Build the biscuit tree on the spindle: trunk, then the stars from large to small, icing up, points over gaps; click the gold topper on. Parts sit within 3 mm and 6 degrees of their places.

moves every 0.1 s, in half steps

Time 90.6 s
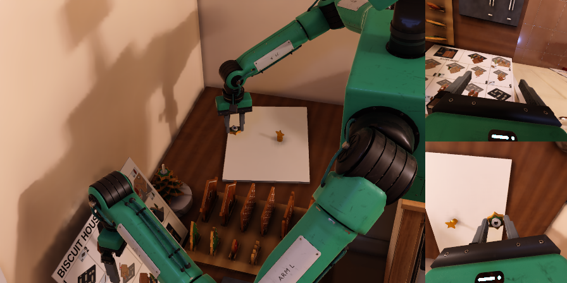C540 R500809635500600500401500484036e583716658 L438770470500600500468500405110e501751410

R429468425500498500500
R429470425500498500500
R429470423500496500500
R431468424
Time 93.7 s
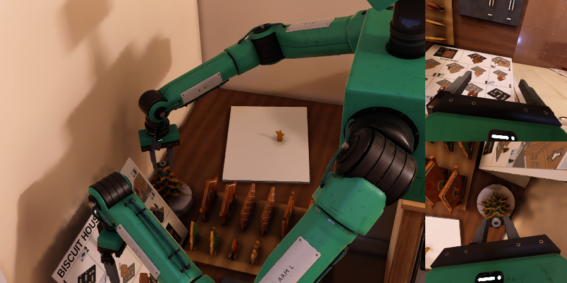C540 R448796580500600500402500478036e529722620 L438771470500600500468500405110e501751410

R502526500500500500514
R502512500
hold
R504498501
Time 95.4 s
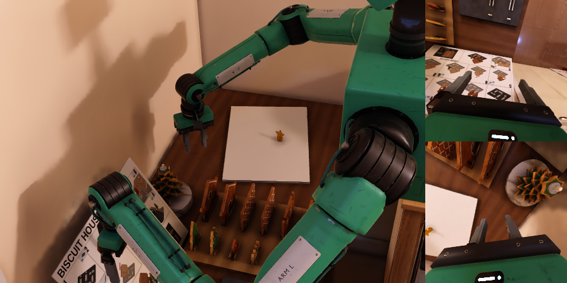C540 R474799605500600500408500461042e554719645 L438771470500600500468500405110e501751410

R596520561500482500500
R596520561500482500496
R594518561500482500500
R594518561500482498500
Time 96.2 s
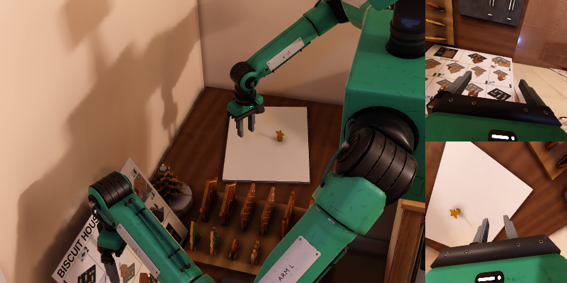C540 R511807629500600500421500439034e591711661 L438771470500600500468500405110e501751410

R595518559500482500500
R595520559500482500496
R589518556500482500500
R580518550500486500500
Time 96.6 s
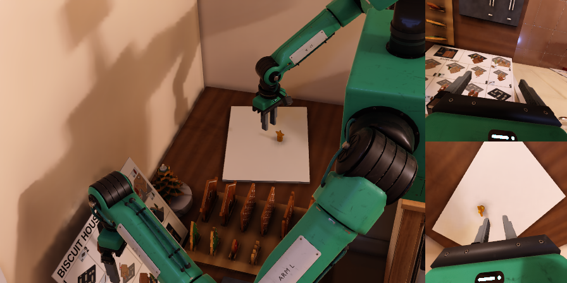C540 R533812643500600500431500428030e607705664 L438770470500600500468500405110e501751410

R556518535500490500500
R533516521
R515510507
hold
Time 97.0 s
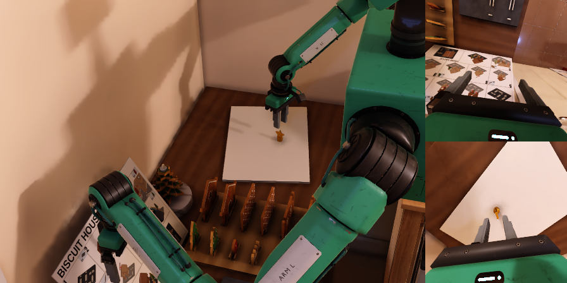C540 R541816649500600500434500425030e612703664 L438770470500600500468500405110e501751410

hold
R500496498
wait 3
R501498496
hold
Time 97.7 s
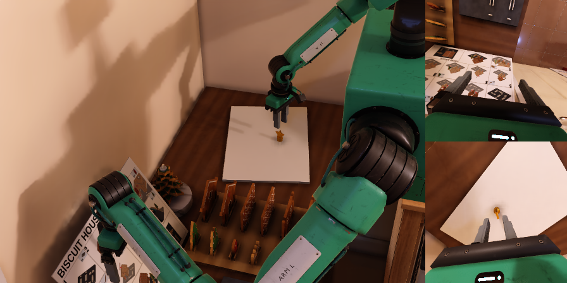C540 R541815649500600500434500425030e612703664 L438771470500600500468500405110e501751410

hold
R500498498
hold
R500504498500498500500
R498514498500496500500
R498530498500494500500
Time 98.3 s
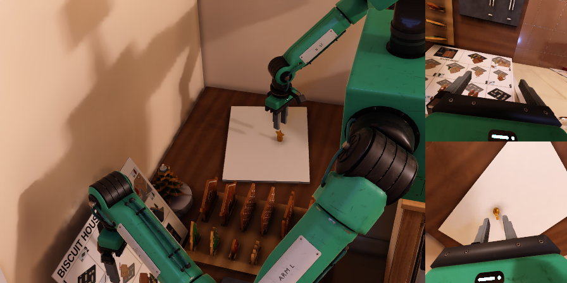C540 R541817649500600500435500424030e611704664 L438770470500600500468500405110e501751410

R500544498
R500546498500498500500e472522497
R500534498
R500518498
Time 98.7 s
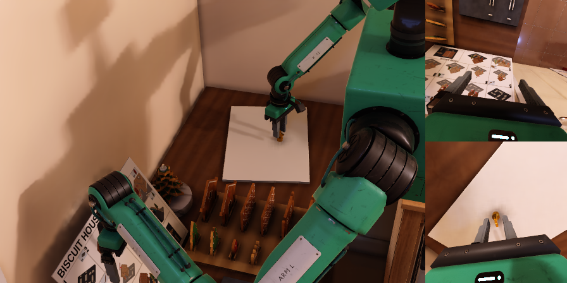C540 R540826649500600500437500423030e607708663 L438771470500600500468500405110e501751410

hold
hold
hold
R500498500502500500470
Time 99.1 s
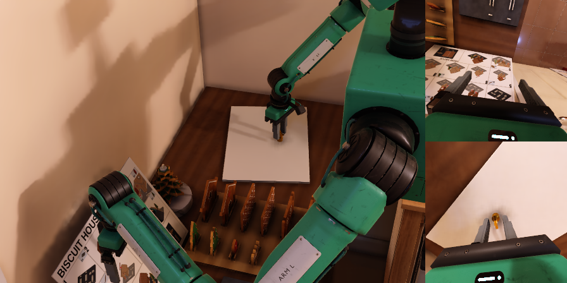C540 R541827648500600500437500423030e607709663 L438770470500600500468500405110e501751410

hold
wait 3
R502498498
hold
hold
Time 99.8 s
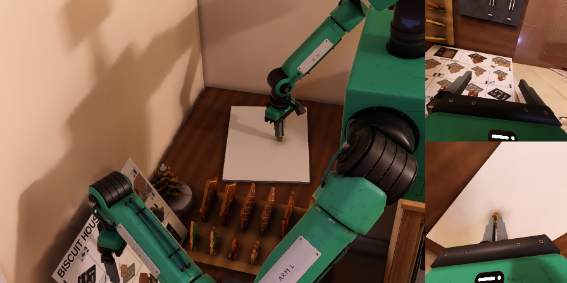C540 R540827649500600500437500423006e606709663 L438770470500600500468500405110e501751410

R502486498
R499470496
R484450487500506500500
R466440473500512500500
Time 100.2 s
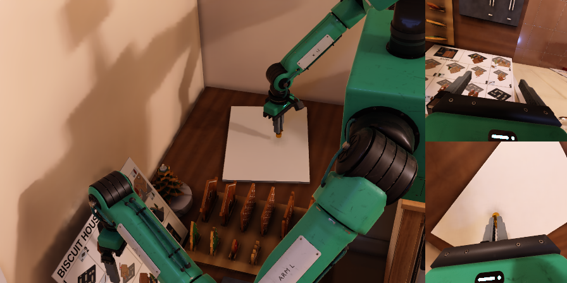C540 R538820647500600500434500425006e608707663 L438770470500600500468500405110e501751410

R444446455500522500500
R425458443500528500500
R417466435498532498500
R416466437500532500500
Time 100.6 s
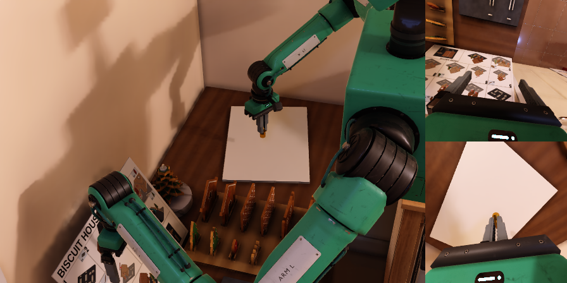C540 R523812636501600500420500440006e599709663 L438771470500600500468500405110e501751410

R417466435500534500500
R419466436500532500500
R418464438500532500500e418518480
R418466438500532500500
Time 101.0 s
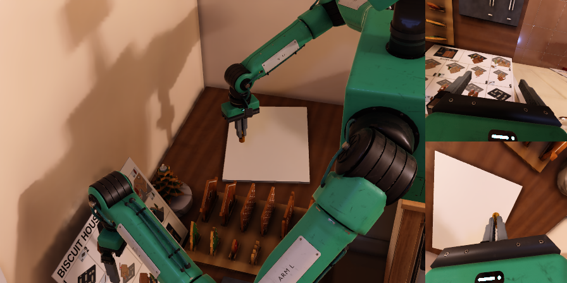C540 R505805623500600500408500460006e584714659 L438770470500600500468500405110e501751410

R416466437500532502500
R417466435500534502500
R419466436500534500500
R418466438500532500500
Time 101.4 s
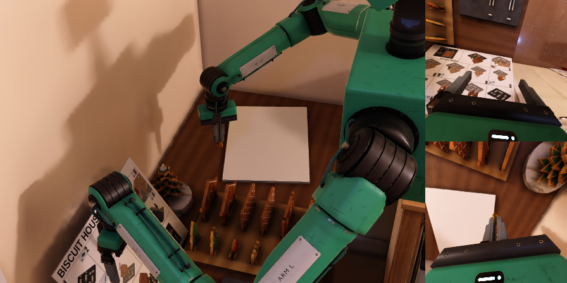C540 R487798609501600500401500484006e568718653 L438771470500600500468500405110e501751410

R416466437502532500500
R418466438502532500500
R418466438500532502500
R418466438500532502500
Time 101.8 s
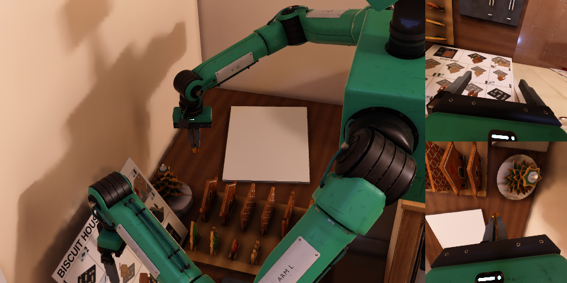C540 R470792597500600500400500507006e551719643 L438771470500600500468500405110e501751410

R418466438500532500500
R420466438500532500500
R424474441500526502500
R433484448502518502500
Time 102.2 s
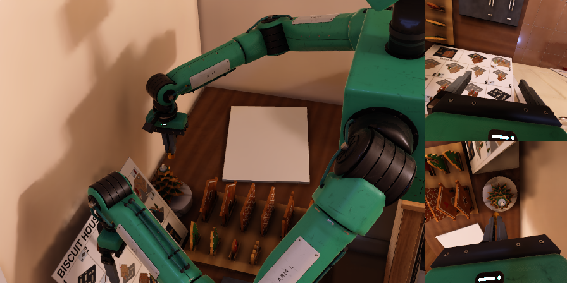C540 R453786584500600500404501528006e535719629 L438771470500600500468500405110e501751410

R456500465
R477510481
R493510495500500502500
hold
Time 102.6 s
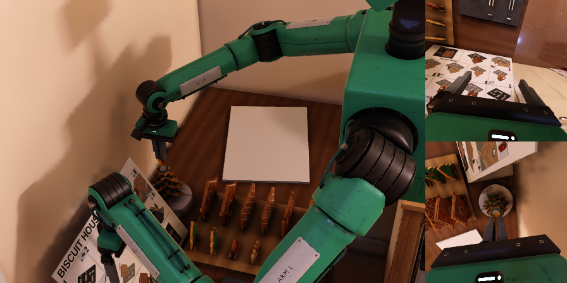C540 R447788580500600500405500530006e529719622 L438771470500600500468500405110e501751410

hold
hold
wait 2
R504498503
R506498503
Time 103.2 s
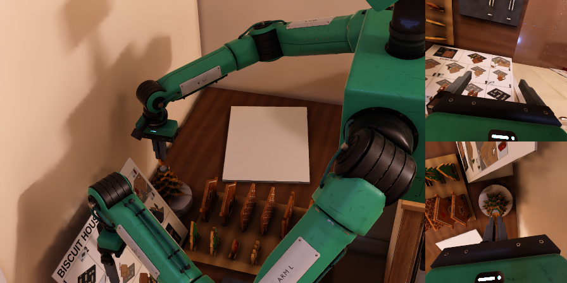C540 R448788580500600500405500530006e530720622 L438771470500600500468500405110e501751410

hold
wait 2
R502500502
R504504503
R504508503
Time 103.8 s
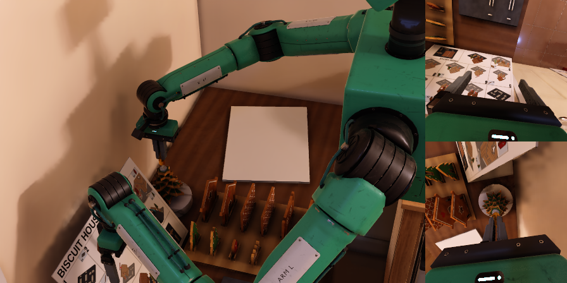C540 R448788581500600500405500530006e530720622 L438771470500600500468500405110e501751410

R504508501
R504508501
R504508501
R502508500
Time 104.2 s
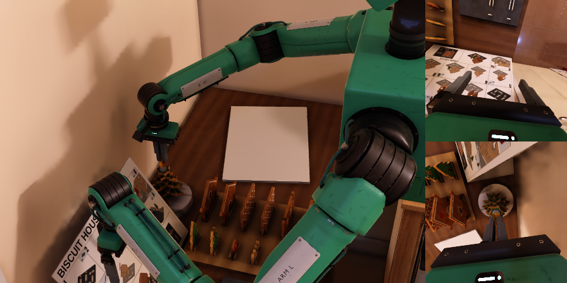C540 R448790581500600500405500530006e530721622 L438771470500600500468500405110e501751410

R502508500
R502510500
R502510500
R502510500
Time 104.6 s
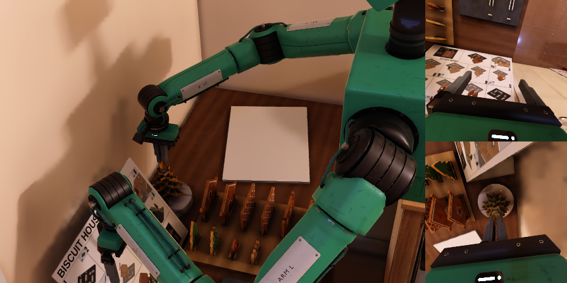C540 R448792581500600500405500530006e530721622 L438770470500600500468500405110e501751410

R502514500
R502518500
R502518500
R500500500
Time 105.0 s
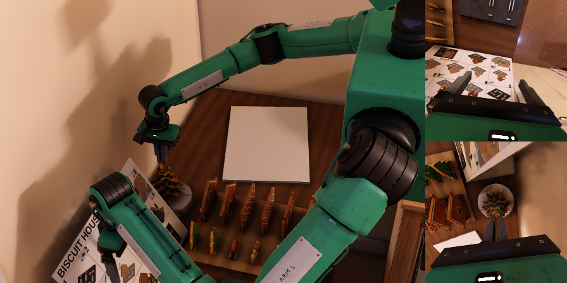C540 R448792581500600500405500530006e530721621 L438770470500600500468500405110e501751410

hold
hold
R502500500
hold
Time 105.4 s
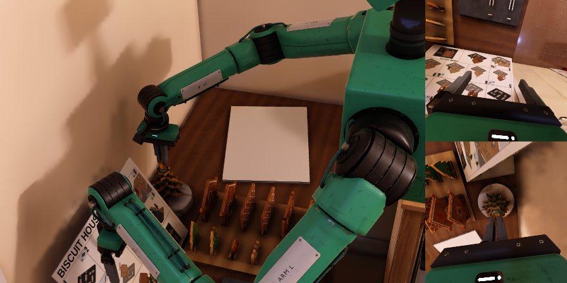C540 R448792581500600500405500530006e530721622 L438771470500600500468500405110e501751410

hold
R502498500
hold
hold
R502494500
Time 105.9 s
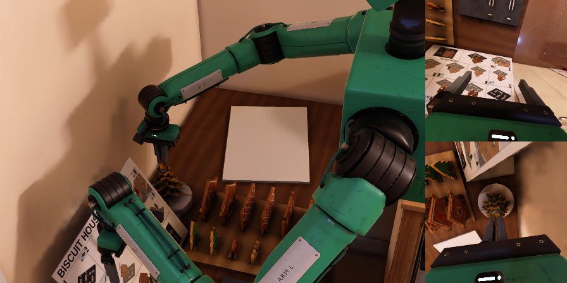C540 R448792581500600500404500530006e530721622 L438771470500600500468500405110e501751410

hold
hold
R504498501
hold
hold
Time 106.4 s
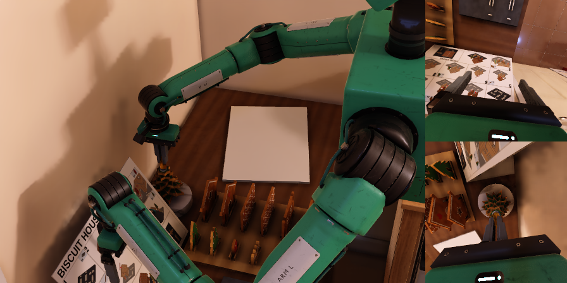C540 R448792581500600500404500530006e530721622 L438771470500600500468500405110e501751410

hold
R502498500500500500531
hold
hold
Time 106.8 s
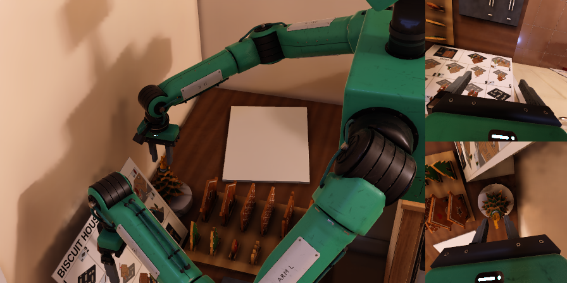C540 R448792581500600500404500530037e530721622 L438771470500600500468500405110e501751410

hold
R504492501
R502480500
R502460500
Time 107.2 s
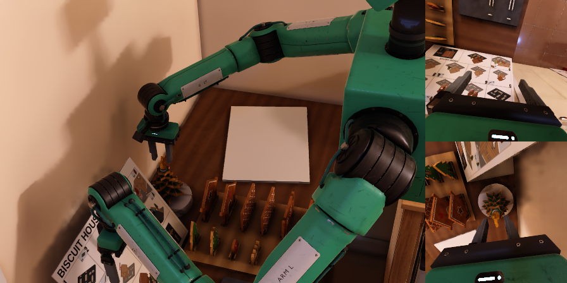C540 R448790581500600500405500530037e530721622 L438771470500600500468500405110e501751410

R502434500
R504416501
R504408501
R502418500
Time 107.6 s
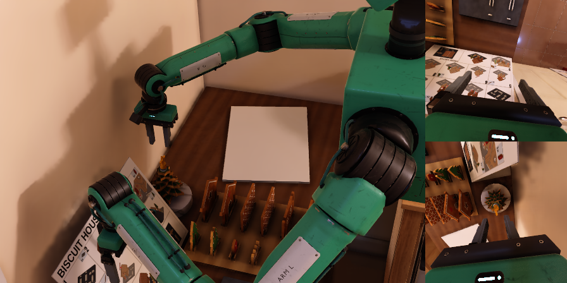C540 R448773581499600500405499530037e530714626 L438771470500600500468500405110e501751410

R502440500
R504466501
R504484501
R502494500
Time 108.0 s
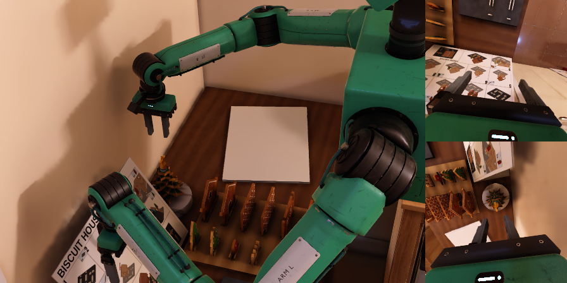C540 R448767581500600500405500530037e529710627 L438771470500600500468500405110e501751410

hold
hold
hold
hold
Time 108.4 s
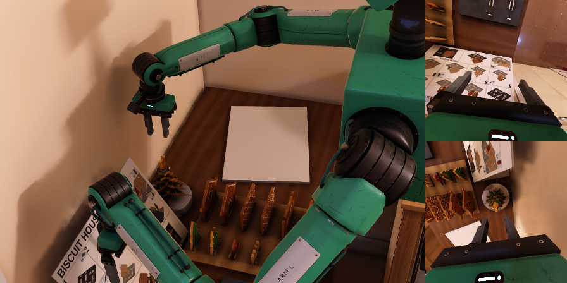C540 R448767581500600500405500530037e529710626 L438771470500600500468500405110e501751410

hold
hold
hold
hold
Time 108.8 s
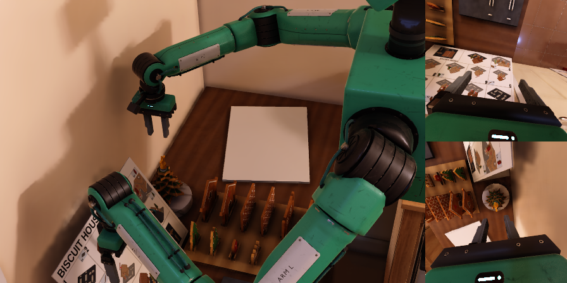C540 R448767581500600500405500530037e529710626 L438771470500600500468500405110e501751410

done
